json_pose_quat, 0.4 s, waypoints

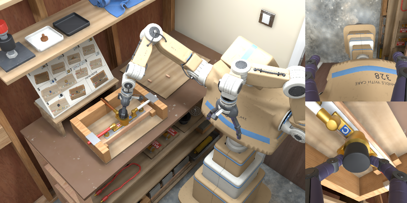R 373 -496 142, 15 -16 -97, 75 67 0, 39, tips 0 -28 145, 0 28 146. L 280 44 396, 0 0 -100, 0 -100 0, 126, tips 0 75 146, 0 -74 147. Base. Camera 1032 440 1446, -46 -49 -74, -70 72 -4
{"right": {"position": [0.373, -0.496, 0.142], "rotation": [0.102, 0.406, 0.907, -0.045], "gripper": 0.039, "thumb": [0.000, -0.028, 0.145], "index": [0.000, 0.028, 0.146]}, "left": {"position": [0.280, 0.044, 0.396], "rotation": [0.001, -1.000, 0.000, 0.001], "gripper": 0.126, "thumb": [0.000, 0.075, 0.146], "index": [0.000, -0.074, 0.147]}, "base": [0.000, 0.000, 0.000]}

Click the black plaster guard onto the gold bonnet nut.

{"right": {"position": [0.372, -0.496, 0.127], "rotation": [0.103, 0.406, 0.907, -0.044], "gripper": 0.025, "thumb": [0.000, 0.006, 0.130], "index": [0.000, -0.020, 0.120]}, "left": {"position": [0.279, 0.044, 0.396], "rotation": [0.001, -1.000, 0.000, 0.002]}}
